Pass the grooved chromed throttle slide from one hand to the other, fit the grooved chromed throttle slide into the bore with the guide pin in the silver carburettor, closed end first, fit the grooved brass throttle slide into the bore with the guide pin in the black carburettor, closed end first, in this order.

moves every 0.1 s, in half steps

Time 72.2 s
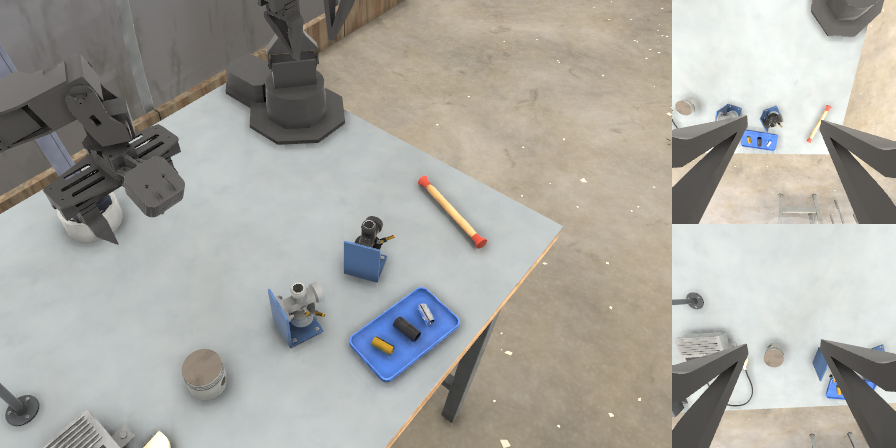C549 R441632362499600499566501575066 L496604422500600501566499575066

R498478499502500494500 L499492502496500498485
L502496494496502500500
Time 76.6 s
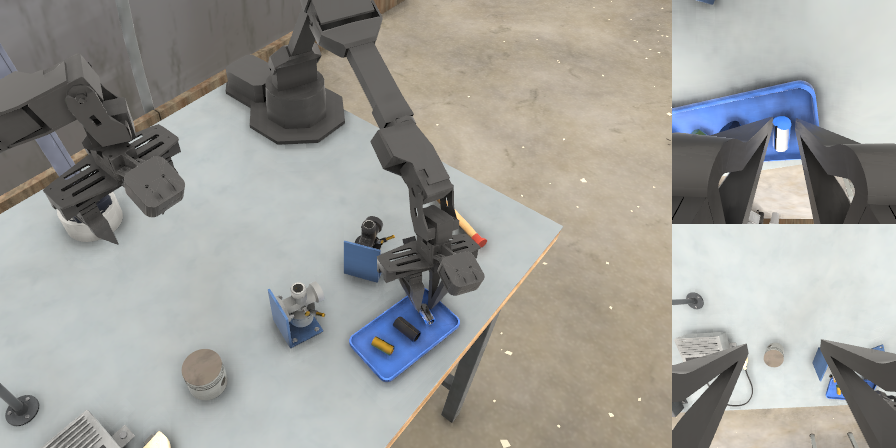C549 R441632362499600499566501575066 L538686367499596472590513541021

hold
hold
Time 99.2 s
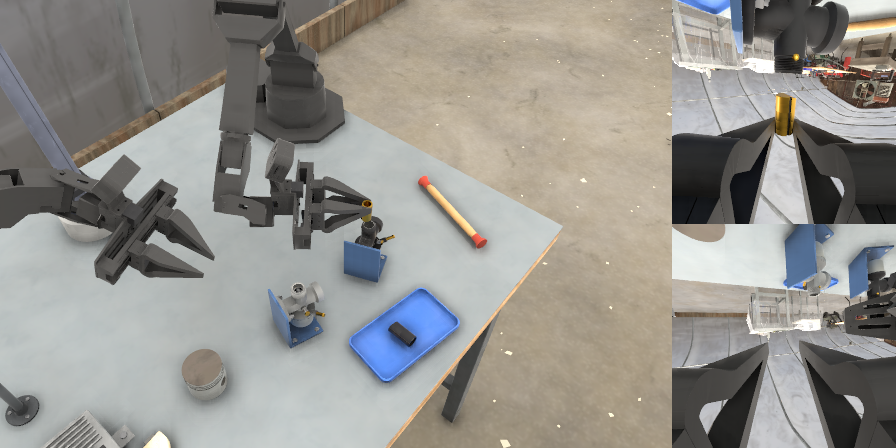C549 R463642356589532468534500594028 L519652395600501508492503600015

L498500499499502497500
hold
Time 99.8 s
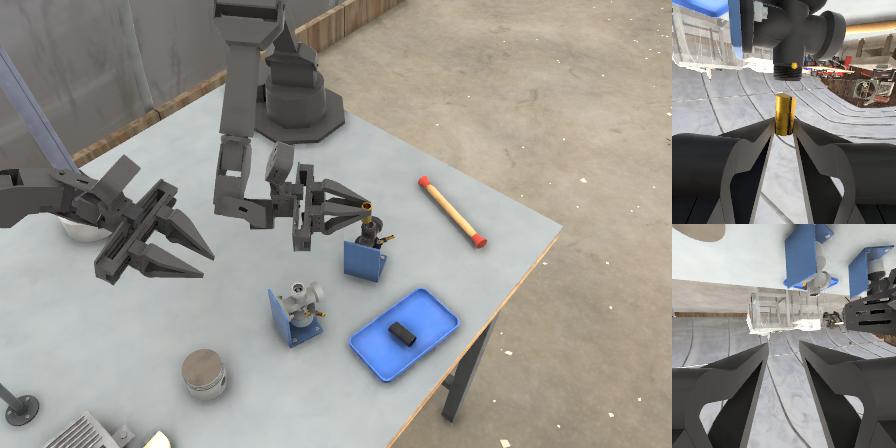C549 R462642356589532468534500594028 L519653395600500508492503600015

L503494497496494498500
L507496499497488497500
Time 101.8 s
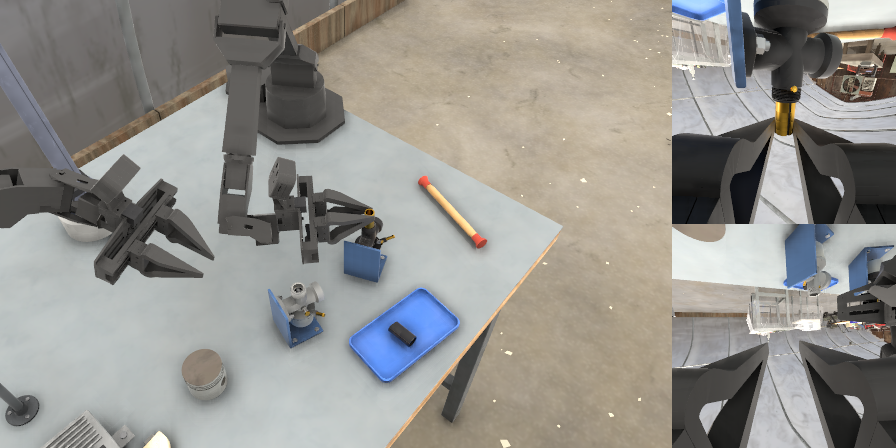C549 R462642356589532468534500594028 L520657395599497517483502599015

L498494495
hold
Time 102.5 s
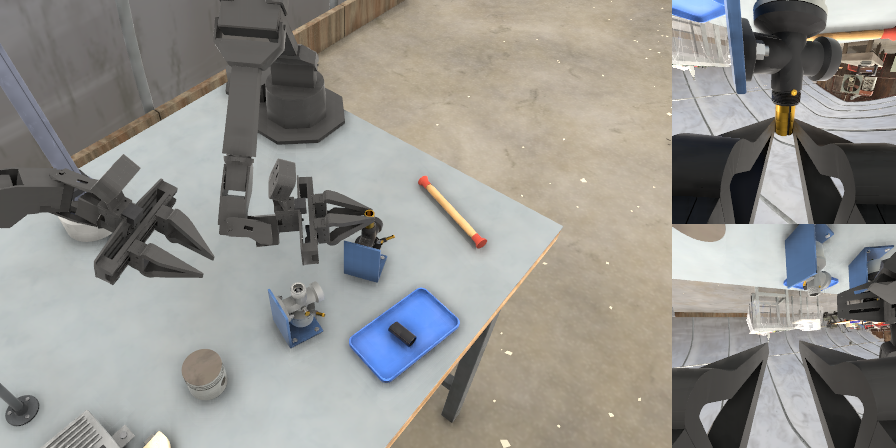C549 R462642355589532468534500594028 L520657395599497517483502599015

L498502495
L497504497495500496500
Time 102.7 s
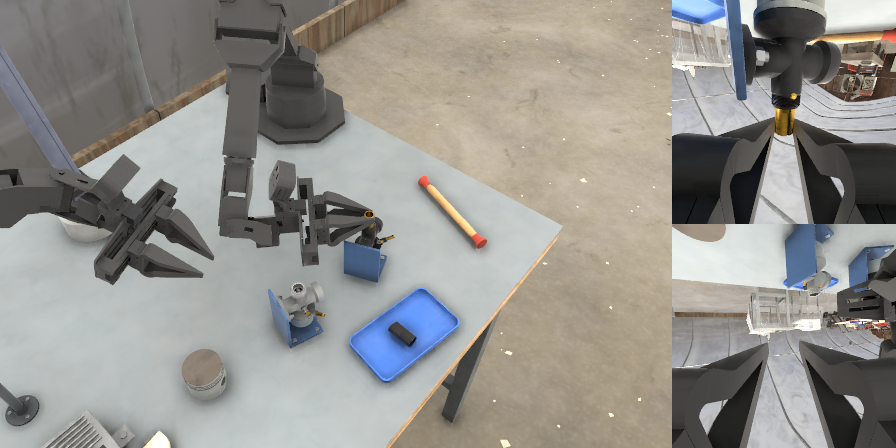C549 R462642355589532468534500594028 L520658395599497517483502599015

L497504497
L498504495
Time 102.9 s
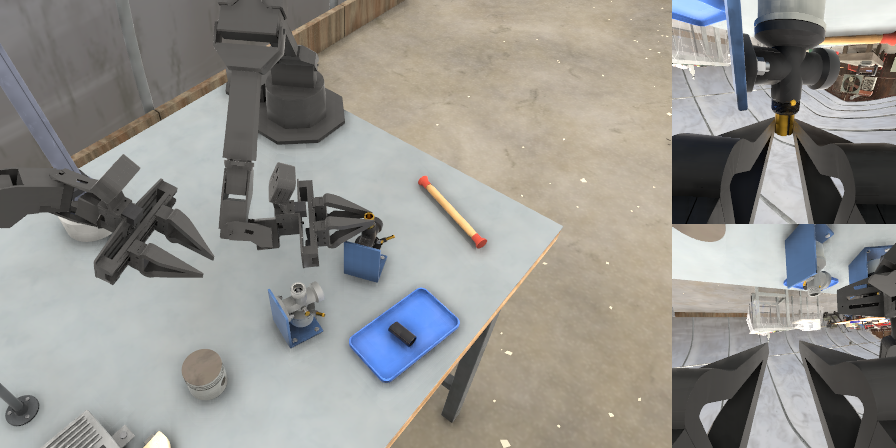C549 R462642355589532468534500594028 L520659395599496517483503599015

hold
hold
hold
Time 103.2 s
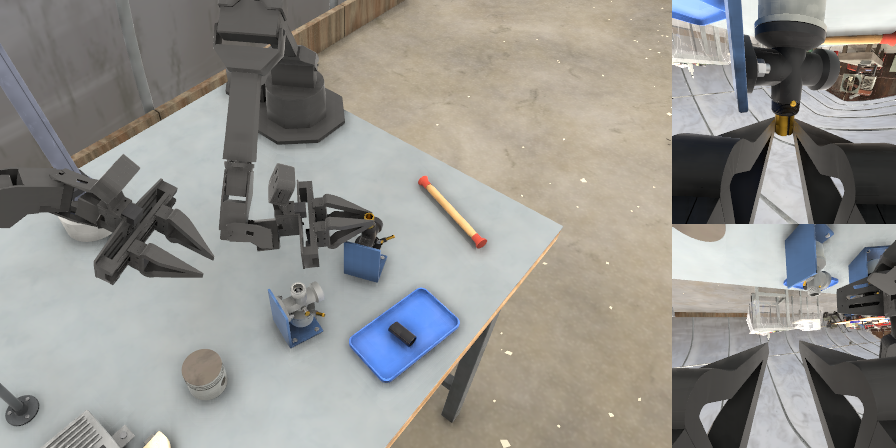C549 R462642355589532468534500594028 L520659395598496517483503598015

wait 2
L498498495498502499513
hold
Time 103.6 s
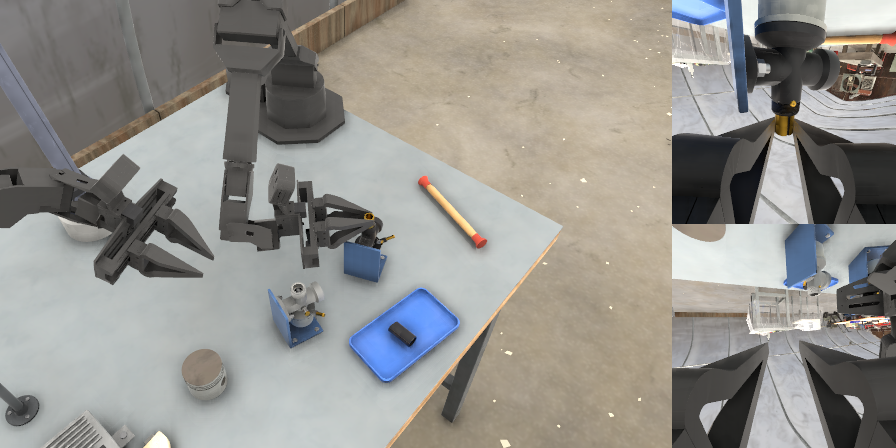C549 R462642355589532468534500594028 L520659395598496517483503598018

hold
hold
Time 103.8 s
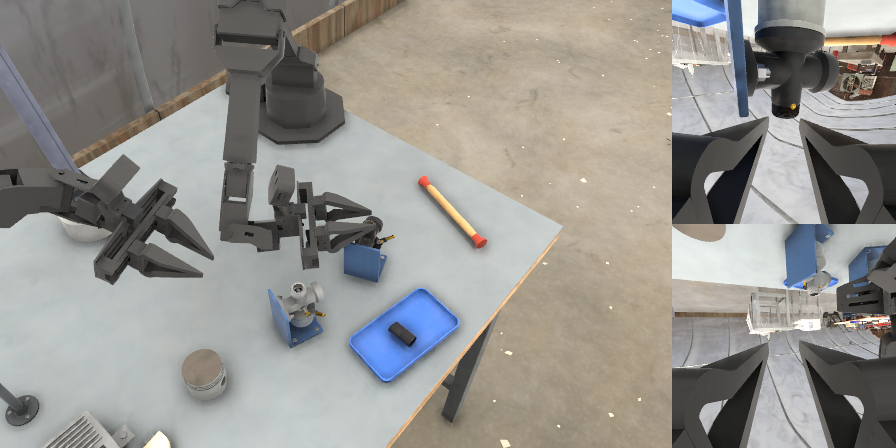C549 R462642355589532468534500594028 L520659395598496517483503599028

L496486494496500500500
L492470494494500500500
L484452496491498501500
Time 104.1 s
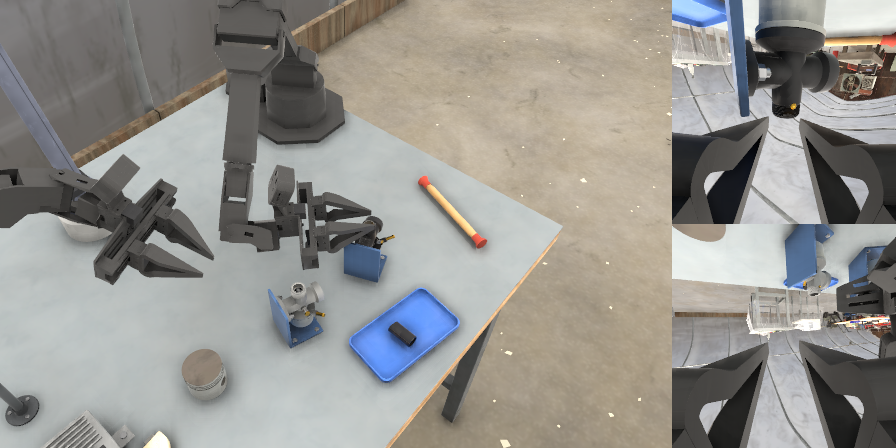C549 R462642355589532468534500594028 L519659395598496517483503599028

L474430500489498500500
L473410512487496501500
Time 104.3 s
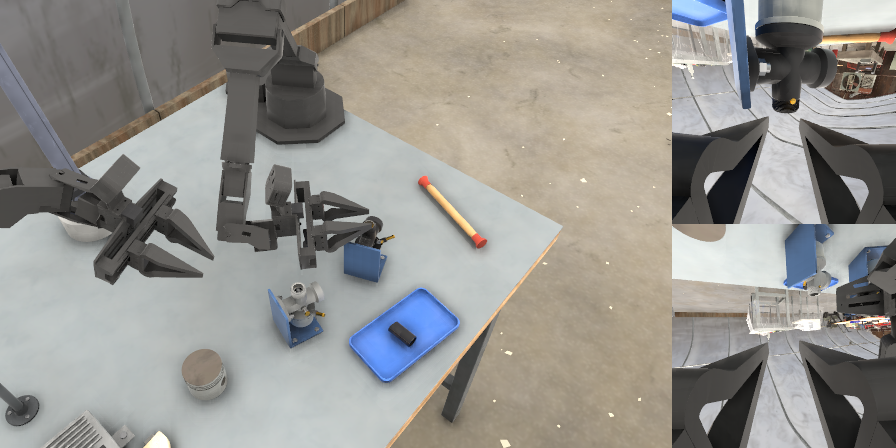C549 R462642355589532468534500594028 L518658395598495518482502598028

L479394535487494501500
L492390560489492500500
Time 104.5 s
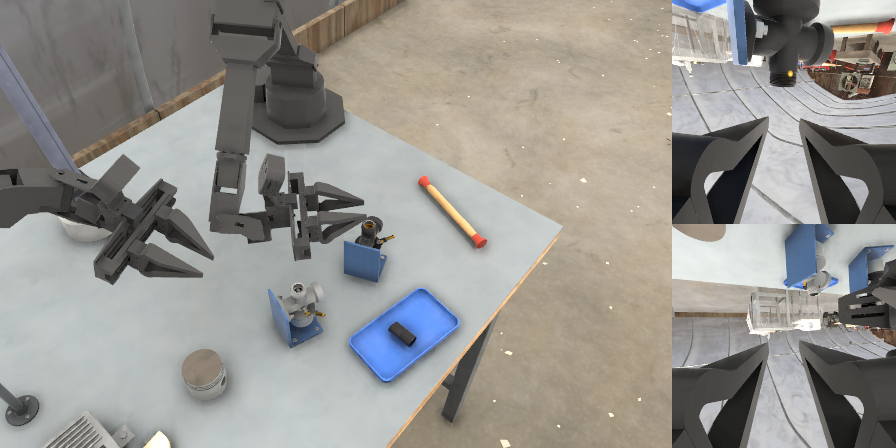C549 R462642355589532468534500594028 L516653396598496519481503598028

L504392584494490500500
L510404589494488500500
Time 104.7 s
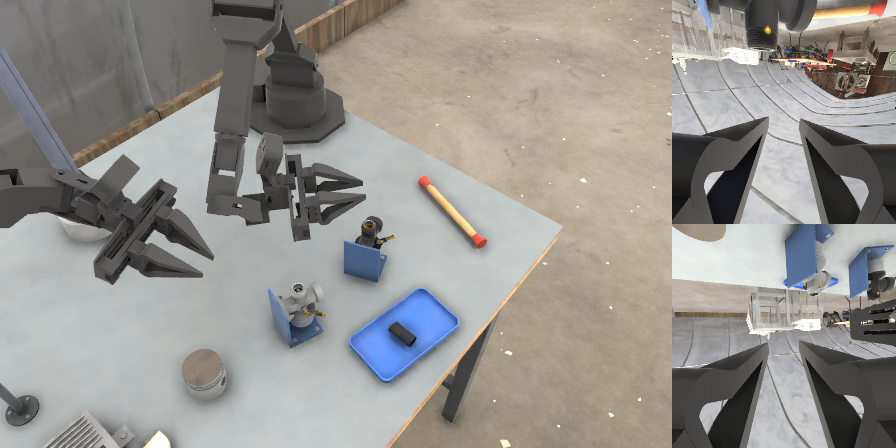C549 R462642355589532468534500594028 L516647401598495521479503598028

L510420578493490501500
L507438560493492501500
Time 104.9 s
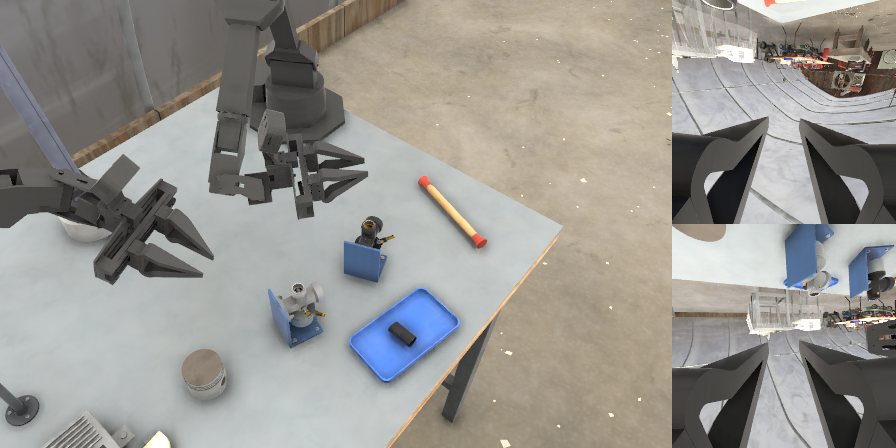C549 R462642355589532468534500594028 L517641407597495524476503597028

L506456537
hold
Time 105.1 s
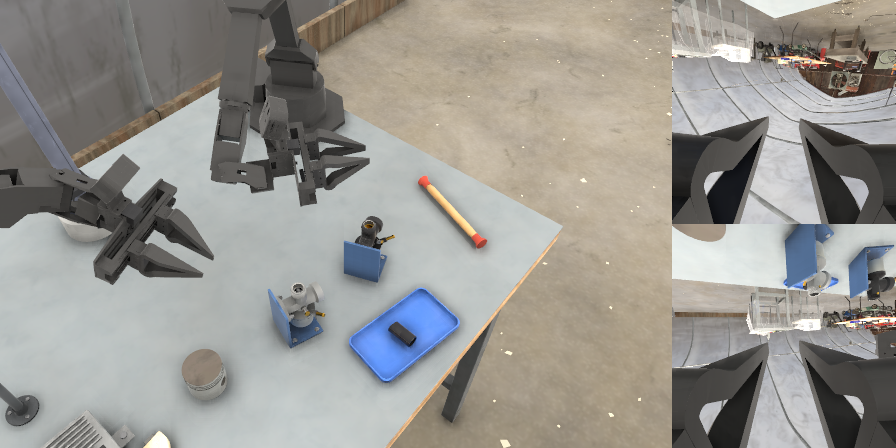C549 R462642355589532468534500594028 L517639410597496525475503597028

hold
L502476510
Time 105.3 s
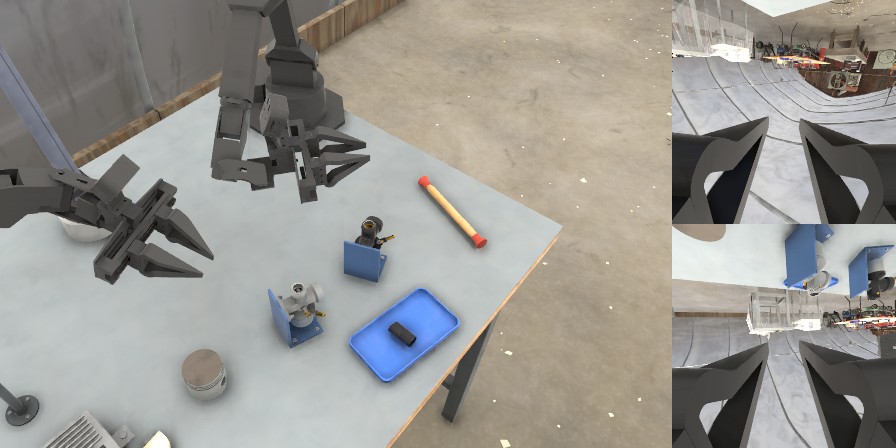C549 R462642355589532468534500594028 L517639411597496525475503597028

hold
hold
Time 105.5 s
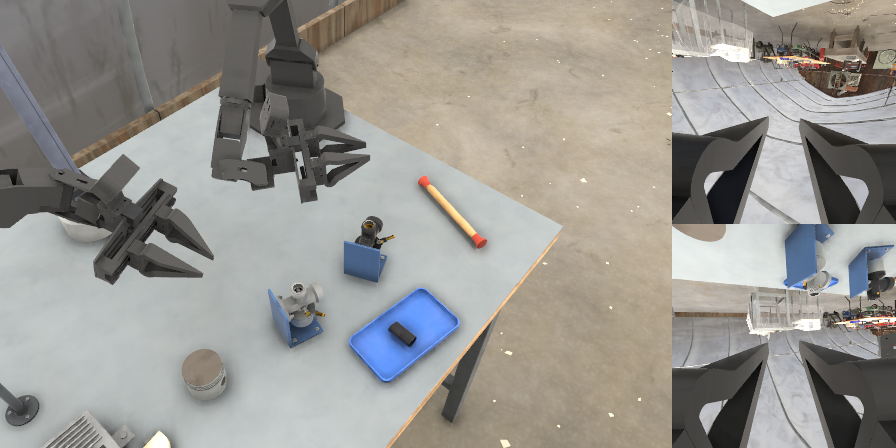C549 R462642355589532468534500594028 L517639411597496525475503597028

hold
hold
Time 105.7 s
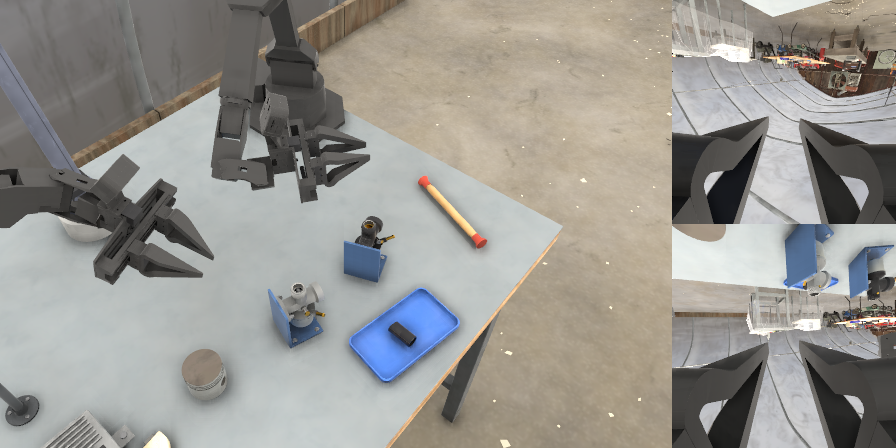C549 R462642355589532468534500594028 L517639411597496525475503597028

hold
hold
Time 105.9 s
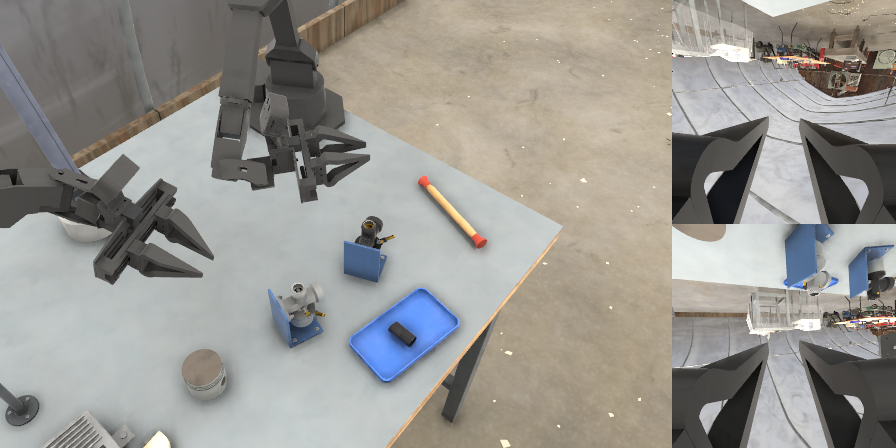C549 R462642355589532468534500594028 L517639411597496525475503597028

done
